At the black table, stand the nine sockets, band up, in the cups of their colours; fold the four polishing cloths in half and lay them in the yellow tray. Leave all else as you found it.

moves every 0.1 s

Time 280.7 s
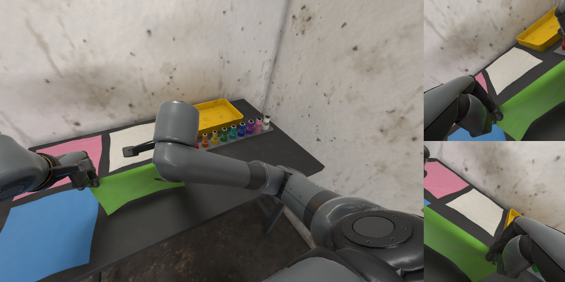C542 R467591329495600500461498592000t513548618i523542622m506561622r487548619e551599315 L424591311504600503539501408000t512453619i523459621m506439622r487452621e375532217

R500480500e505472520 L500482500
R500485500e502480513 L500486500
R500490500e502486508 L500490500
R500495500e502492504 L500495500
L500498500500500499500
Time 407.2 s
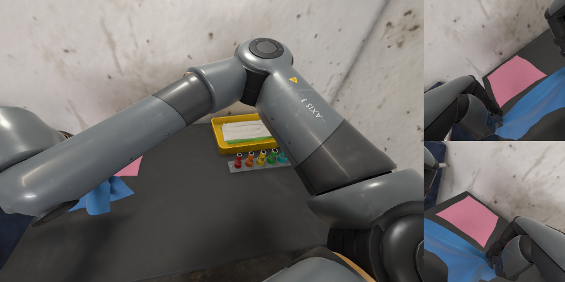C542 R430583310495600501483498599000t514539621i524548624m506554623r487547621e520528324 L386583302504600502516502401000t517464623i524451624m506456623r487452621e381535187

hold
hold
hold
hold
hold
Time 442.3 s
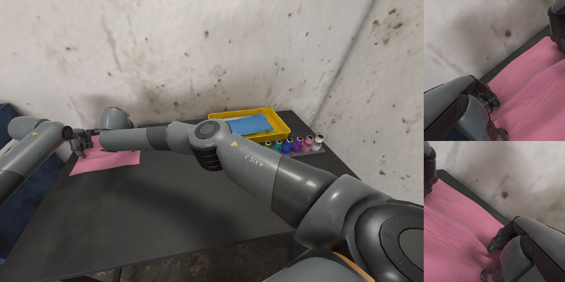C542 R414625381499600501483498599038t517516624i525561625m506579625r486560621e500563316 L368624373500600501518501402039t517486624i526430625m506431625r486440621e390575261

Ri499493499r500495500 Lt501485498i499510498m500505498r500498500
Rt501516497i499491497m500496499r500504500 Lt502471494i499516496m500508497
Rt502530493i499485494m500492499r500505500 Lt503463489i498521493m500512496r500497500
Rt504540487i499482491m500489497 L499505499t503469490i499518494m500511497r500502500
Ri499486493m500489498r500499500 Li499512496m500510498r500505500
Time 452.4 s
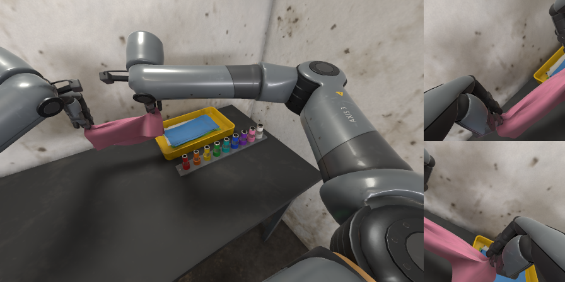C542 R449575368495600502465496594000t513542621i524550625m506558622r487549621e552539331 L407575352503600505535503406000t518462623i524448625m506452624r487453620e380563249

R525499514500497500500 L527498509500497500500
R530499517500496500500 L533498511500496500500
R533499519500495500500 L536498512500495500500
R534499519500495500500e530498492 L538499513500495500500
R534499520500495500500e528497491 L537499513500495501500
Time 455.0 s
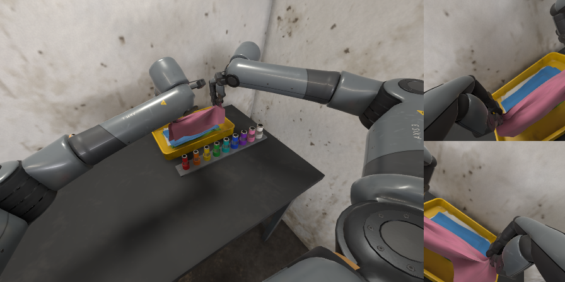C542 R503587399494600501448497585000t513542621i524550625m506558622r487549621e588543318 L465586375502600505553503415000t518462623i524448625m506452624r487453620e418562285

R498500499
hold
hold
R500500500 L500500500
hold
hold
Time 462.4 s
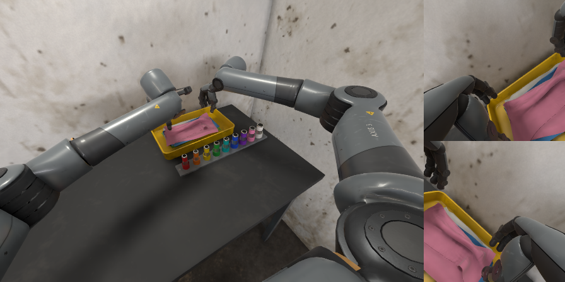C542 R495600412496600502433496574036t517521623i526573625m506574625r485574621e573550327 L454596384502600505553504415077t517500624i528406625m506406625r483406621e417564284

R497504495502483498500t500506499i500495499m500497499 L496491488
R498504496503483498500t500497500i500502500m500500501 L496491488
R498504496503483498500m500501500 L497491487
R497504496502483498500 L497491487
R497504496502483497500 L497491488
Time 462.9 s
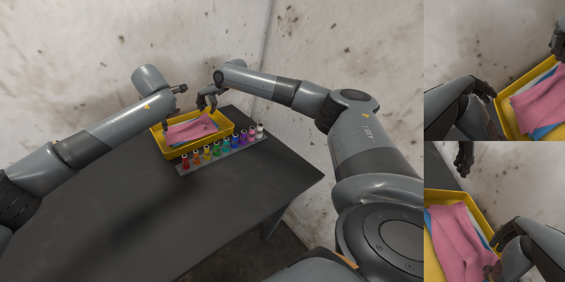C542 R493602410499600506413496549035t517522623i526572624m506573625r485573621e571552327 L452591378502600505553504415079t517502624i528406625m506406625r483405621e411564281

R498504496503483497500 L496491488500500500500
R498504496503483498500m500499500 L497491487e489496494
R498504496502483498500 L497491487
R498505496502483498500 L497491487
R499506497502483498500 L496492486
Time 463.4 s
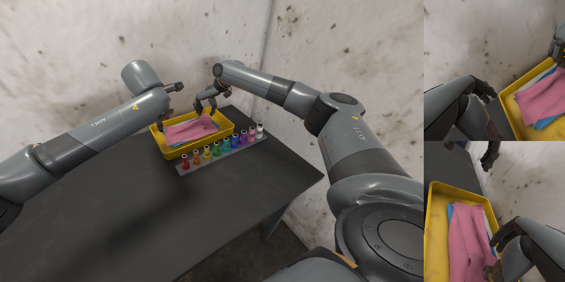C542 R492605409501599510402499520035t517521623i526573624m506573624r485573621e567555329 L450586371502600506553504415079t517502624i528406625m506406625r483405621e406563278

R498506497502484498500 L494490480
R498508496503486499500 L493489474500500500500
R497509495503487500500 L491488466501500501500
R498511496502487500500 L490488460
R498511497502487500500 L490489458
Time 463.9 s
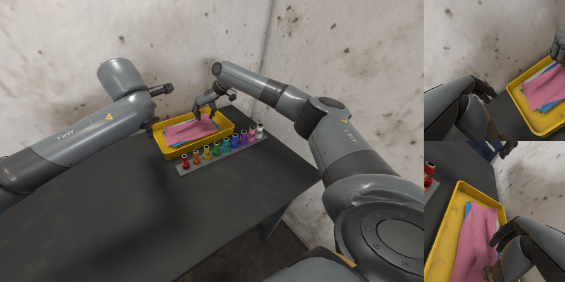C542 R491609407499599514400500495035t517521623i526573624m506573624r485573621e562558330 L446581358501600507553506415079t517502624i528406625m506405625r483405621e396565271

R499512497502488500500e491503502 L489490459500500500500
R499511497502489500500 L490490463500500501500e479494478
R499509498501491500500 L492491467500500501500e479485478
R499507498501493500500 L494493474e482479481
R499505499501495500500 L495495481500500500500e487480485
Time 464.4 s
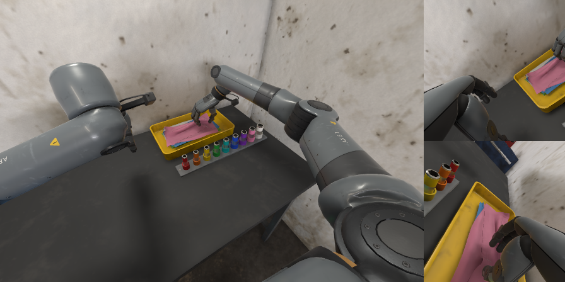C542 R491615406496599517403501474035t517521623i526573624m506573624r485573621e558560331 L441576337500600509552508415080t517502624i528406625m506405625r483405621e385561259

R499504499500497500500 L497497490e492488490
R500501500
hold
hold
hold
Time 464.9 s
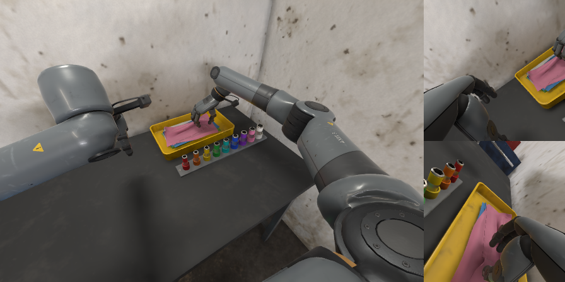C542 R491616406496599516404501471035t517521623i526573624m506573624r485573621e557561331 L440576335500600509552508415080t517502624i528406625m506405625r483405621e383558257

hold
R500501500
R500503501
R500505502501500501500
R500506502
R500506501
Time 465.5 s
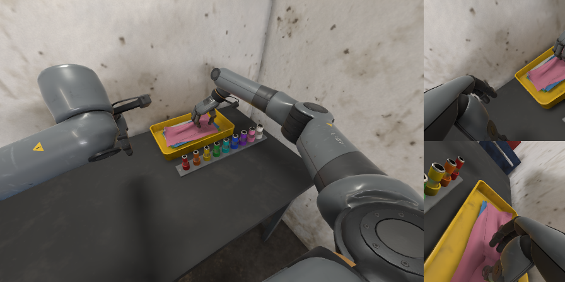C542 R491618407495598517404500471035t517521623i526573624m506573624r485573621e556562331 L440576335500600509552507415080t517502624i528406625m506405625r483405621e383558257

R500505501
R500505502
R499506502
R499506501
R500505500
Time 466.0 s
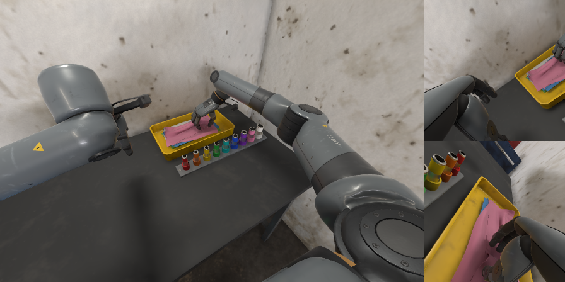C542 R490621407495598517404500471035t517521623i526573624m506573624r485573621e554563331 L440576335500600509552507415080t517502624i528406625m506405625r483405621e383558257

R500504500
hold
R500501500
hold
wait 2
Rt500503500i500496500m500496500r500495500
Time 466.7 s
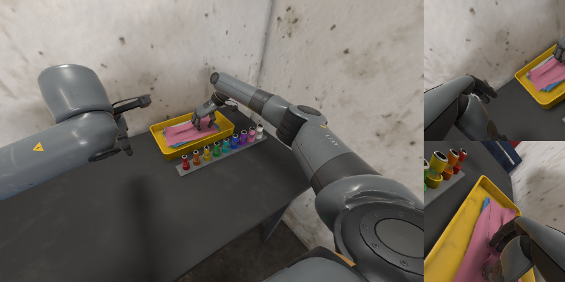C542 R490622407495598517404500471035t517521623i526573624m506573624r485573621e553564331 L440576335500600509552507415080t517502624i528406625m506405625r483405621e383558257

Rt500504500
Ri500496500m500495500r501494500
Rt500503500i500496500m500495500r501494500
Rt500503500i500496500m500495500r501494500
Ri500496500m500495500r501494500
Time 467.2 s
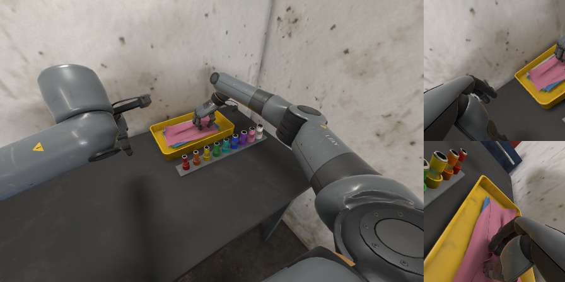C542 R490622407495598517404500471024t517526623i525566624m506565624r486565621e554564331 L440576335500600509552507415080t517502624i528406625m506405625r483405621e383558257

Rt500503500i500496500m500495500r501494500
Rt500503500i500496500m500495500r501494500
Rt500503500i500496500m500495500r501494499
Rt500504500i500496500m500495500r501494499
Rt500504500i500496500m500495500r501494500
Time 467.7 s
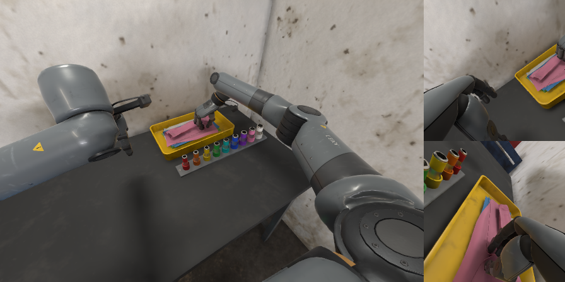C542 R490622407495598517404500471012t517530623i525560624m506557625r487555621e554563331 L440576335500600509552507415080t517502624i528406625m506405625r483405621e383558257

Rt500504500i500496500m500495500
Rt500504500i500495500m500495500r500495500
Rt500504500i500495500m500495500r500495500
Rt500504500i500495500m500495500
Rt500504500i500495500m500495500
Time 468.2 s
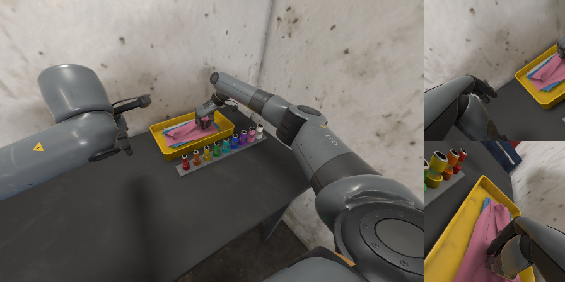C542 R490622407495598517404500471001t517535624i524554625m506550625r487548621e554564331 L440576335500600509552507415080t517502624i528406625m506405625r483405621e383558257

Rt500505500i499495499
Rt500506500i499494499
Rt500506498i500496499m500497498
Rt502520493i499488496m500492496
Rt504532486i498481492m500489494
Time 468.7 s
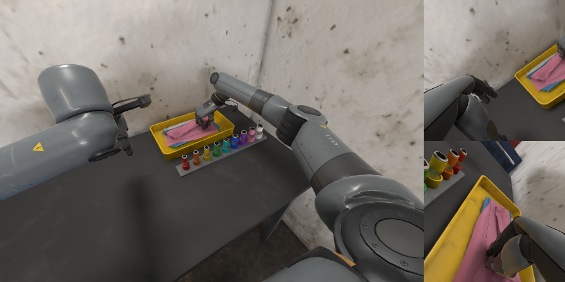C542 R490622407495598517404500471000t517536624i524551625m506550626r487548621e554563331 L440576335500600509552507415080t517502624i528406625m506405625r483405621e383558257

Rt505538482i498478490m500487493
hold
Rt505536482i498479490
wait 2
R501500499t505536482 L503503506t500497500i500503500m500504500r500504500
Ri498478489 L505506512t500491500i499508500m500510500r501509500
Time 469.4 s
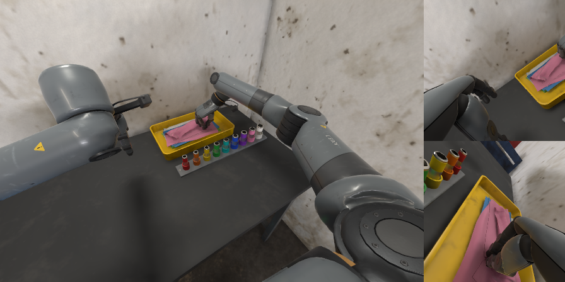C542 R490622407495598517404500471000t517538624i524550625m506550626r487548621e554564331 L440576335500600509552508415079t517502624i528406625m506406625r483405621e384559257

R502499499 L507508519t500489500i499510500m500512500r501511500
R502499498499500500500 L509510524501500501500t500490500i499510500m500512500r501511500
R503499497 L511513529t500490500i499510500m500506500r501511500
R503499497 L512515533t500491500i500505500m500505500r500505500
R504499497 L513515535501500501500t500498500i500505500m500504500r500504500
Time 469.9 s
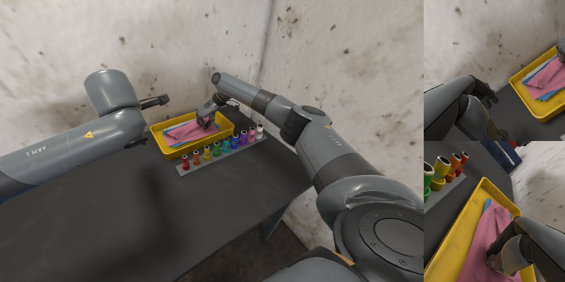C542 R492622406495598517404500472000t517538624i524551625m506550626r487548621e556564331 L445582349499600509552508415049t517486624i526421625m506420625r485422621e391560267

R504499497 L513515535t500498500
R503499497 L513515535502500500500i500503499m500501499
R503499497 L512515534502500500500t501492499i500505499m500502499
R503499497 L512516534502500501500t500500499i500501500m500501500e522501517
R504499496 L512516534t500495499i500503500m500502500e523500516
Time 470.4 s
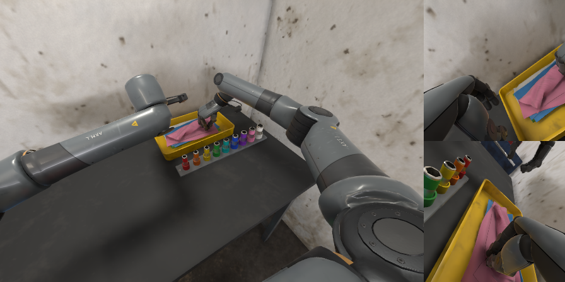C542 R494621405495598517404500472000t517538624i524551625m506550626r487548621e560563330 L452590368498599510552510415039t517481623i526426624m506424624r485423621e403561277

R504500496 L512518534502500501500t499502500i500498500m500499500e525501516
R505500496 L511519533m500499500
R504500496 L510521532503500501500
R505500497 L509521530
R504500496 L508524523
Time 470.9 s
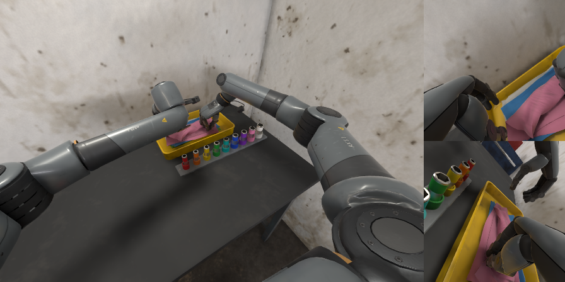C542 R496621403495598517404500472000t517538624i524551625m506550626r487548621e564563329 L458601385496599513552513416042t517482623i526424624m506424624r485423621e418563285

R504500496 L505525516
R503500497 L503522510
R502501499 L501517506
L500509503
L500503500
